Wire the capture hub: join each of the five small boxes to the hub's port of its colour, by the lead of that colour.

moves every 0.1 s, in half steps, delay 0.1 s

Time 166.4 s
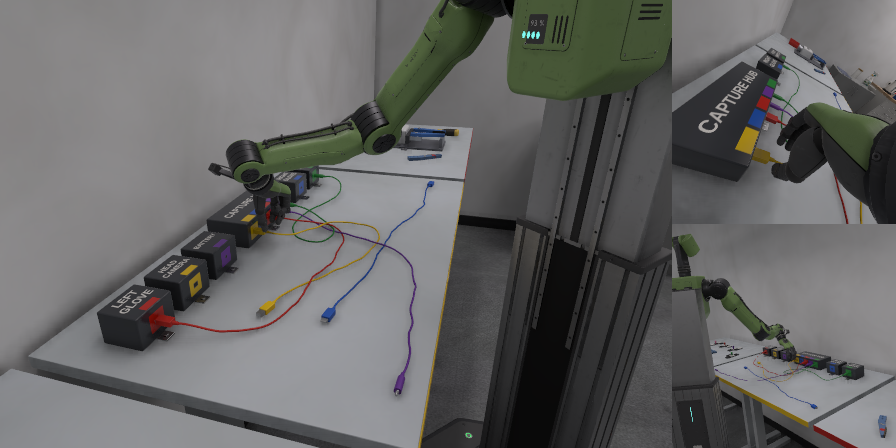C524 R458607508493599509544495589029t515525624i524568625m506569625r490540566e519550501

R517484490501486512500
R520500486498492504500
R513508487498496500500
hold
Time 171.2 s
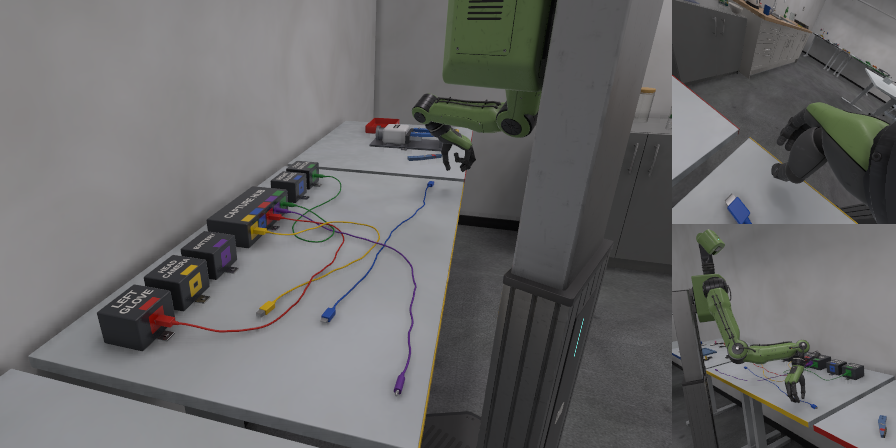C524 R592604606504599516600497492029t515525624i524568625m506569625r490540566e612552544

R479510512498518504500
R472514517498522504500
R464514516496528504500
R458512514494532503500
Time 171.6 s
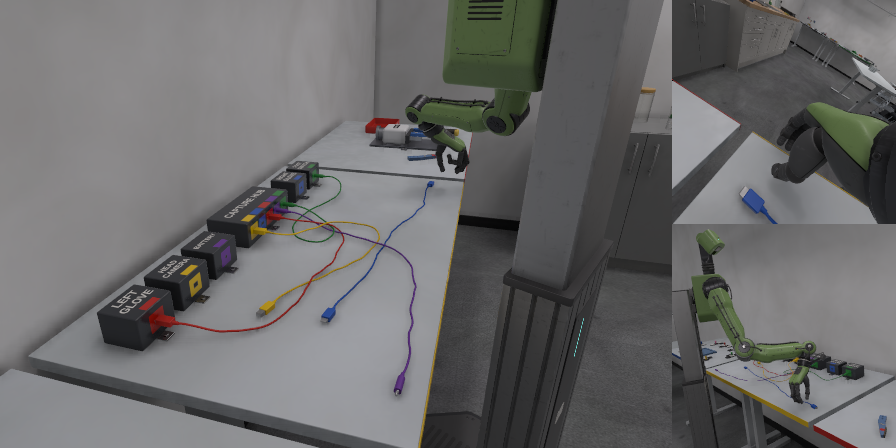C524 R587607609504599514598499478029t515525624i524568625m506569625r490540566e604552547

R455510509494532501500
R453506507494532501500
R454502501494528501500
R458498499494524499500
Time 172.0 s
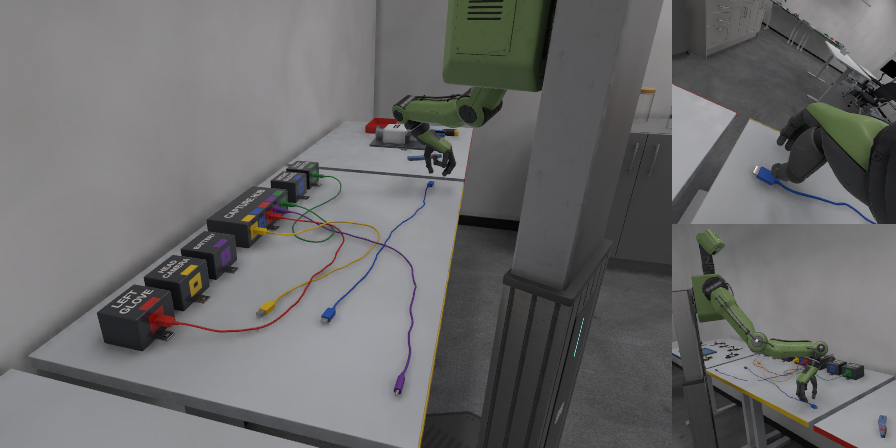C524 R578609610505600508590499456029t515525624i524568625m506569625r490540566e589547554

R470496497494518499500
R478496498496512500500
R488498497498506500500
hold
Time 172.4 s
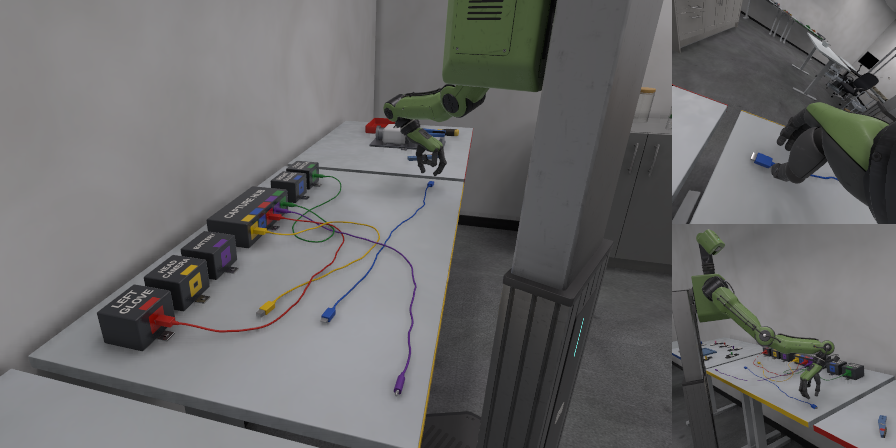C524 R572608609506600504584497446029t515525624i524568625m506569625r490540566e579542558

hold
hold
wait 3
R504512502
R506526503502498502500
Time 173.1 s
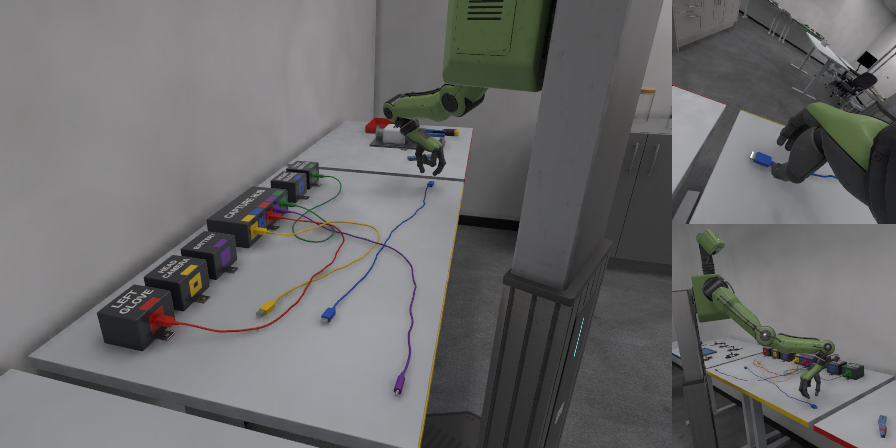C524 R572608609506600504584497446029t515525624i524568625m506569625r490540566e578542558

R508540503502500504500
R508548503500504504500
R504540504499508506500
R500526502499506506500
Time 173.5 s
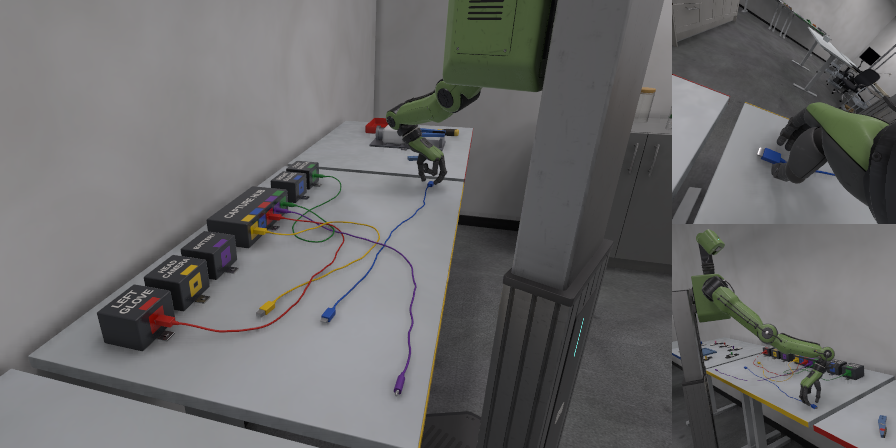C524 R574617610503600504583499445029t515525624i524568625m506569625r490540566e576540560

R500512500500504504500
hold
hold
Rt500504500i500497500m500497500
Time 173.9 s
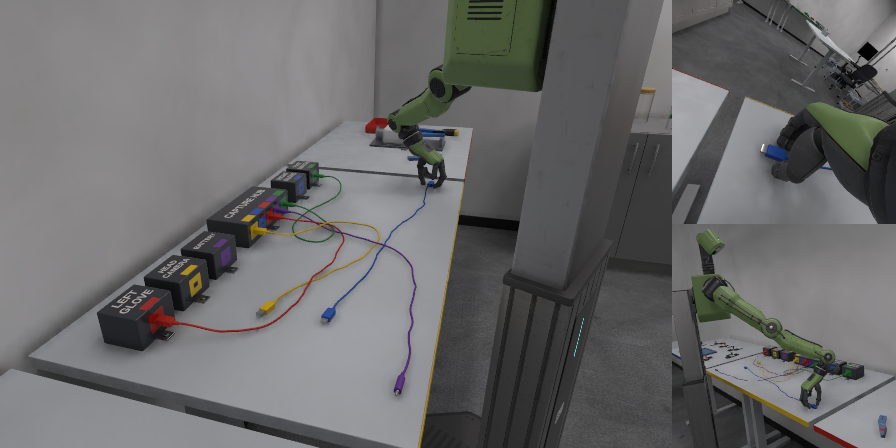C524 R574619610501600503582501442029t515525624i524568625m506568625r490540566e571534564

Rt500505500i500496500m500496500
Rt500505500i500496500
Rt500505500i500496500m500496501
Rt500505500i500496500m500496501
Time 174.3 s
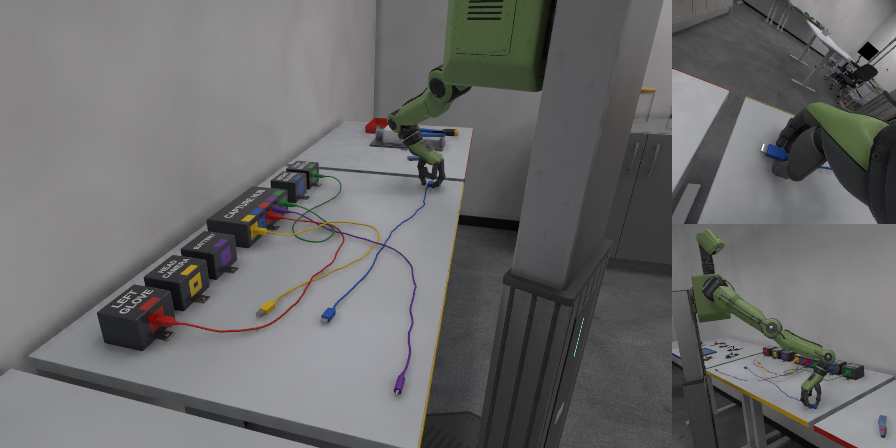C524 R574619611501600503582501442022t515528625i524565625m506565625r490540566e571534564

Rt500505500i500496500m500496500
Rt500505500i500496500m500495500
Rt500505500i500495500m500495500
Rt500502499i499500500m499500500
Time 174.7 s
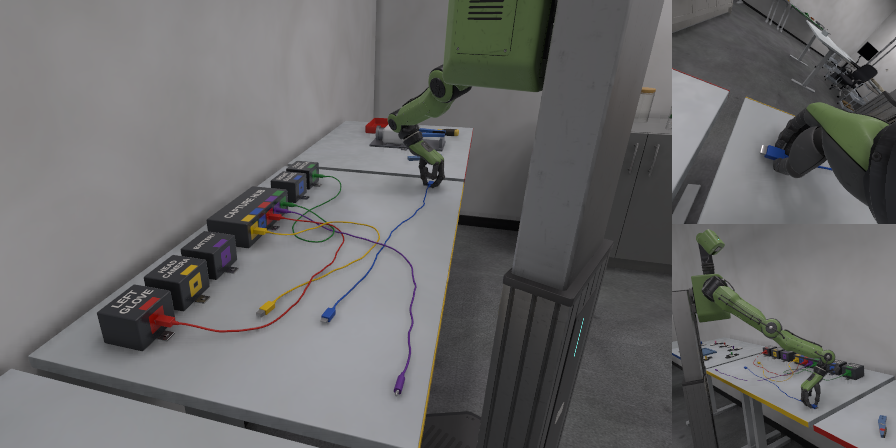C524 R574619610501600503582501442013t515532625i524561626m506560625r490540566e572534564

Rt501509497i499497498m500498498r500500499
Rt502516494i498493497m500494497r500500497
Rt502520492i498490496m500492496
Rt502519493r500500497
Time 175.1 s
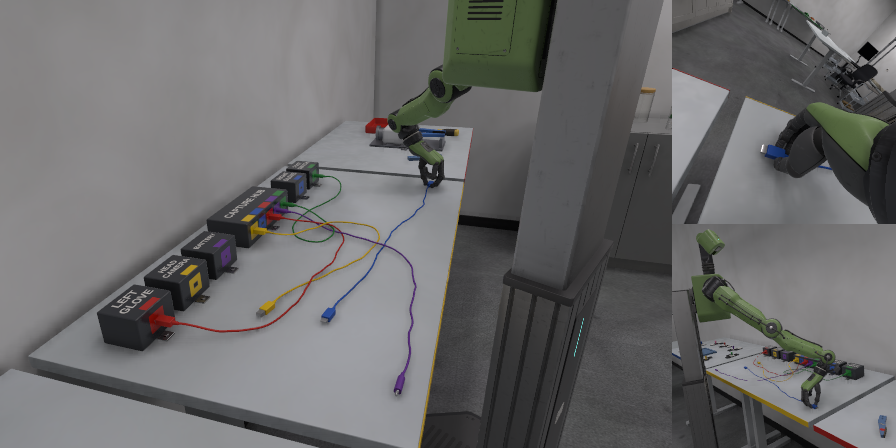C524 R574619610501600503582501442011t515535624i524561625m507559625r490540564e572534564

Rr500500497
Ri499490497m499492497
R500500498500500500500r500500497
hold
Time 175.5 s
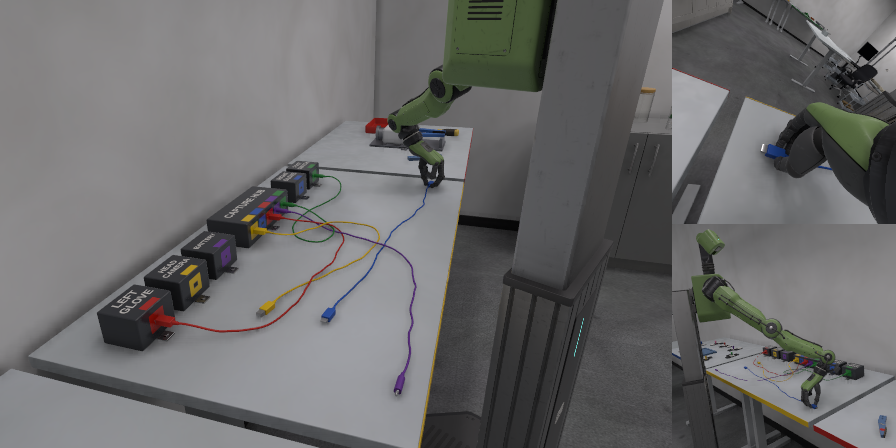C524 R574619610502600503582501442010t515535624i524561625m506559624r490540561e572534564

Rr500501497
R500500500
R500492500500500498500
R500482500498498496500r500501498
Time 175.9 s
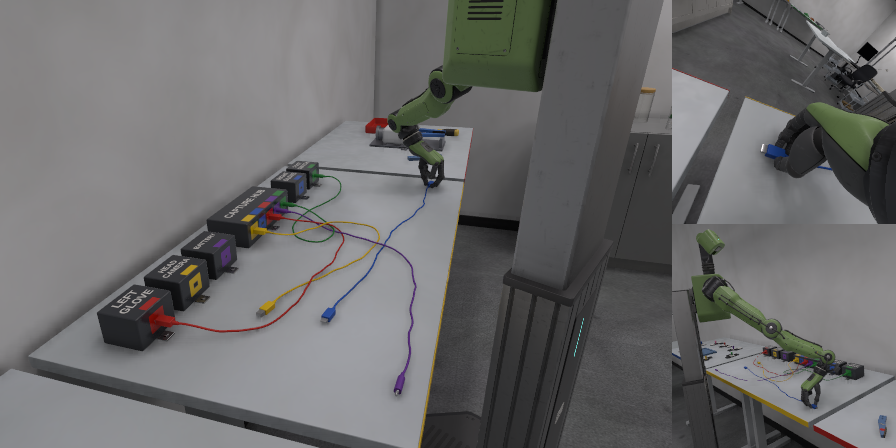C524 R574619610502600503582500442010t515535624i524561625m506559625r490541558e572534564

R506472503498494496500
R511470505500488498500
R523476509502476500500r500501499
R533482508502466502500
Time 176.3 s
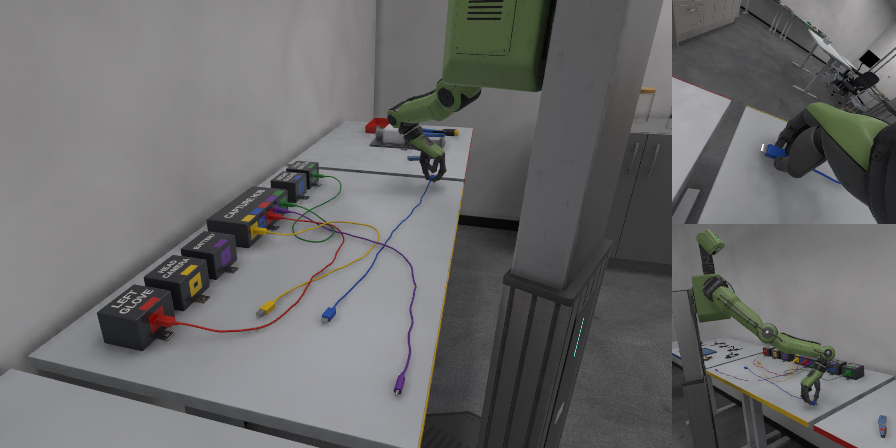C524 R575614611504600503585498448010t515535624i524561625m506559625r490542556e576539561

R540486506502462502500
R538484502502462502500
R534484498504460500500
R535482496504460500500
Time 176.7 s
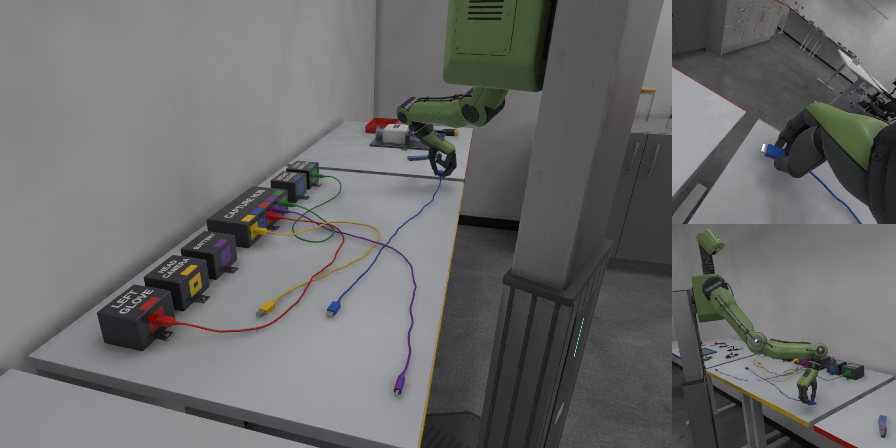C524 R583610612502600505596500472010t515535624i524561625m506559625r490543556e590547554

R533482494504460498500
R531480493502462498500
R523484492502468498500
R515488494502476498500
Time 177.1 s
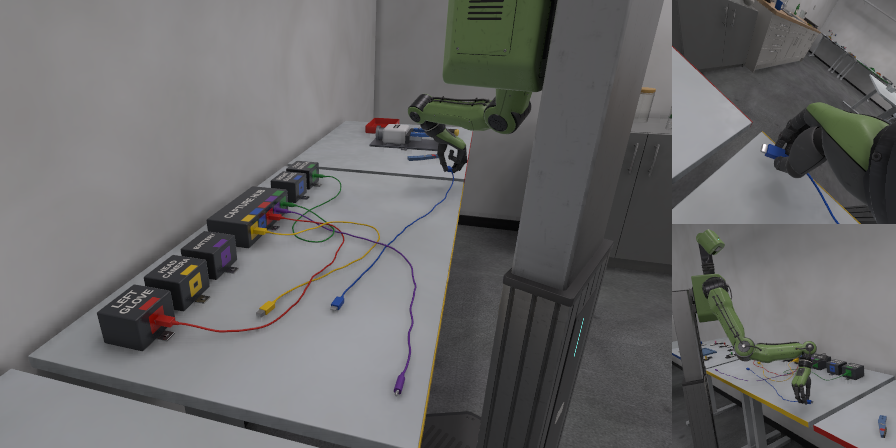C524 R590607611501600508600499500010t515535624i524561625m506559625r490543556e605551548

R507494495
hold
hold
hold
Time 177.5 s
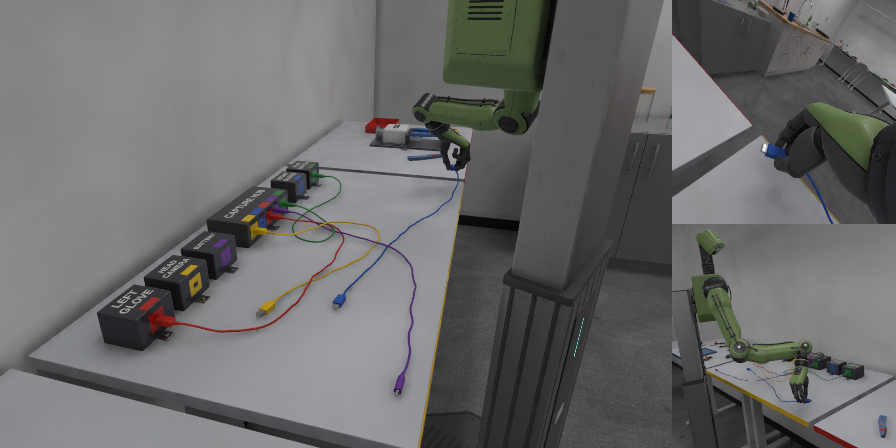C524 R591606610501600509600498508010t515535624i524561625m506559625r490543556e611551546

B500500505
B499500515
B498500527
R496498500 B498500539
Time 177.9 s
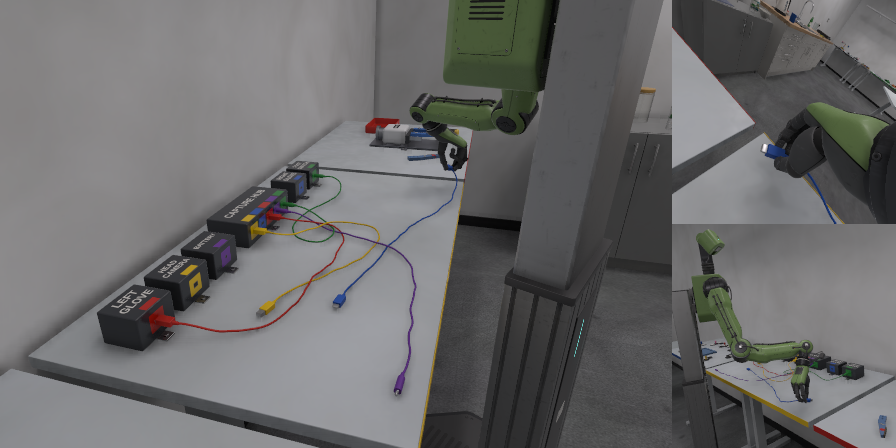C524 R587606610501600509599499510010t515535624i524561625m506559625r490543556e609551546

B498500549
R498498500500498500500 B497500558
B496500565
B496500572
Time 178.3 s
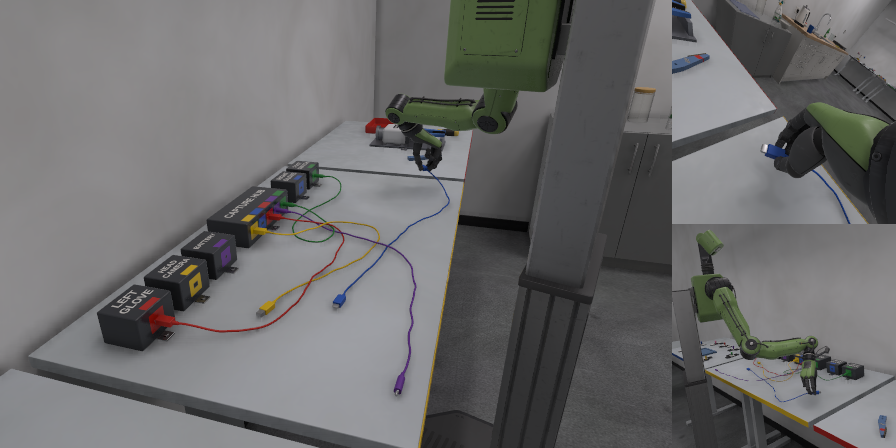C524 R565606610499600509597499525010t515535624i524561625m506559625r490543556e598551549

R500500498 B496500577
R498500498 B495500581
B495500583
B495500585
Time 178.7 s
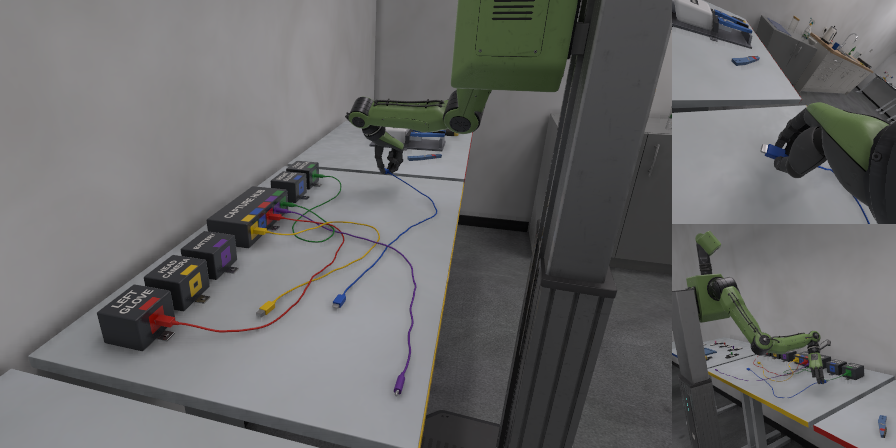C524 R533606602497600508589499546010t515535624i524561625m506559625r490543556e579551550

B496500584
B496500581
B496500577
B496500571
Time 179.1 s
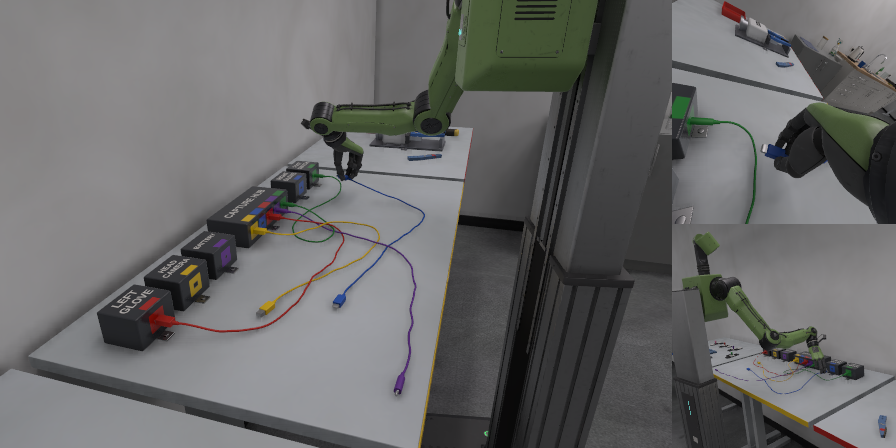C524 R501605586495600507575499566010t515535624i524561625m506559625r490543556e558551547

B496500564
B497500555
B497500546
R500500500 B498500536
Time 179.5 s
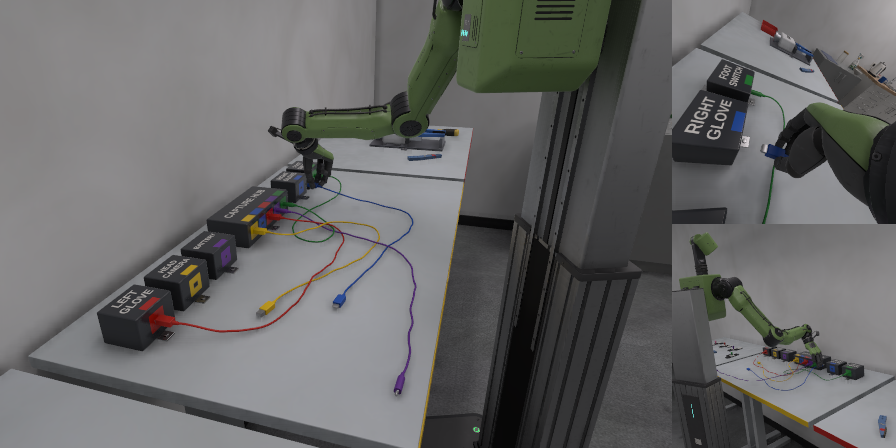C524 R481605570494600506563499578010t515535624i524561625m506559625r490543556e542551541

R500500502 B498500525
B499500513
R502500502
hold
